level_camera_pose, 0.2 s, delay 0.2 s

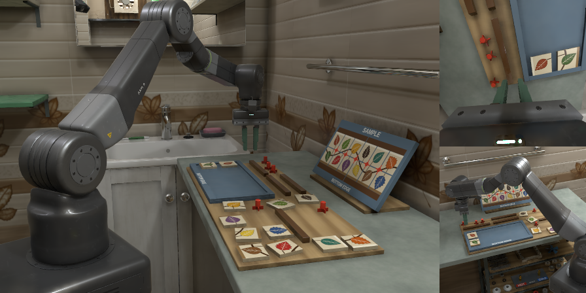R 96 292 1303, 0 100 0, -100 0 -9, 22. Base. Camera 1215, 0 22 98, 100 1 0
R524573576500600500400500491022 B500500500

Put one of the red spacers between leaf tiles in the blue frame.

R537576581500600500400500500022
